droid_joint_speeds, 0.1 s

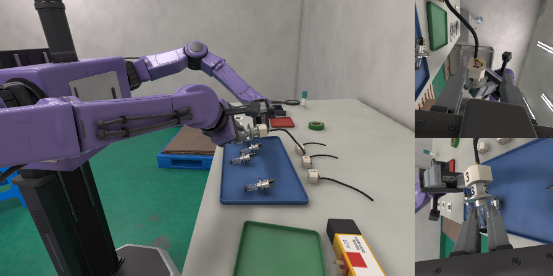R joints 102 49 76 115 91 32 46, 515 -3 151, 32 75 -57, 27 -65 -70, 15. L joints 107 38 41 83 69 -75 -27, 574 71 161, 7 -99 8, -10 7 99, 52. Torso joints 661. Camera 571 -573 382, -22 90 -38, 97 21 -7

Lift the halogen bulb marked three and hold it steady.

[0.00, 0.00, 0.00, 0.00, 0.01, 0.00, -0.01, 1.00, -0.01, -0.01, 0.01, -0.01, 0.00, 0.00, 0.00, 0.44, 0.000]
